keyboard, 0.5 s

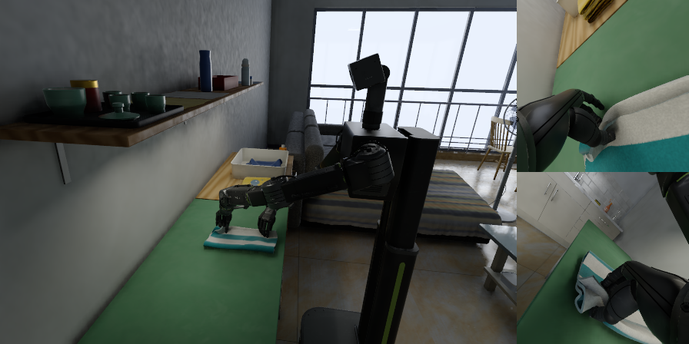R 56 699 1093, -11 97 -24, -39 -26 -88, 18, tips 12 17 105, 18 50 106, 3 47 107, -11 41 103, -23 40 92. L -132 699 1128, -6 97 -24, 27 -22 -94, 25, tips 12 -24 106, 17 -80 105, 3 -43 107, -11 -39 103, -24 -75 92. Base. Camera 1500, 1 35 94, 100 -2 0

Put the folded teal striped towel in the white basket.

R> x18 thumb 6 39 -25 index -1 -23 -13 middle 1 -11 -7 ring 0 1 0 L> s1 x25 thumb 7 -40 -27 index -1 29 -3 middle 2 14 -9 ring 0 -13 0 little 0 3 1
